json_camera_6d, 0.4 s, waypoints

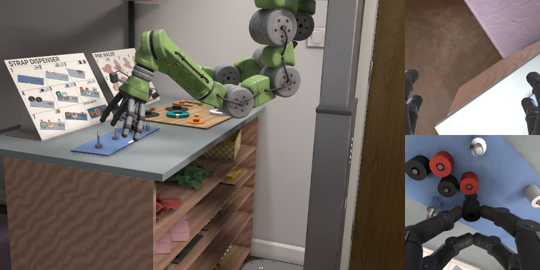R -289 -58 1825, -34 93 10, 36 23 -90, 16, tips 19 -17 146, 18 15 146, -18 6 142, -18 -5 142. L -234 -22 1365, -41 91 5, -56 -29 78, 126, tips 18 74 147, 18 -74 147, -18 -74 147, -18 74 147. Base. Camera 449, 3 -97 -24
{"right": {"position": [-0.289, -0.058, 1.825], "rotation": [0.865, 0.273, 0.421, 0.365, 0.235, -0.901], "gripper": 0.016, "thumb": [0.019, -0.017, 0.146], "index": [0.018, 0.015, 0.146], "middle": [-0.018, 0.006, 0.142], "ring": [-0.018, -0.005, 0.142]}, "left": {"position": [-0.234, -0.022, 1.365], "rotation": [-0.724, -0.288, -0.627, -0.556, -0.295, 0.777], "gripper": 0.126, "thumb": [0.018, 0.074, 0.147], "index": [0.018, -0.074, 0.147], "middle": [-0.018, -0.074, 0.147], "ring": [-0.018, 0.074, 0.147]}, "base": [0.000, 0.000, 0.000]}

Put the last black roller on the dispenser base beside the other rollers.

{"right": {"position": [-0.290, -0.049, 1.828], "rotation": [0.865, 0.273, 0.422, 0.365, 0.235, -0.901], "gripper": 0.001, "thumb": [0.019, -0.001, 0.139], "index": [0.018, -0.007, 0.136], "middle": [-0.018, -0.004, 0.137], "ring": [-0.018, 0.005, 0.137]}, "left": {"position": [-0.234, -0.022, 1.364], "rotation": [-0.724, -0.288, -0.627, -0.556, -0.295, 0.777], "gripper": 0.126, "thumb": [0.018, 0.074, 0.147], "index": [0.018, -0.074, 0.147], "middle": [-0.018, -0.074, 0.147], "ring": [-0.018, 0.074, 0.147]}, "base": [0.000, 0.000, 0.000]}
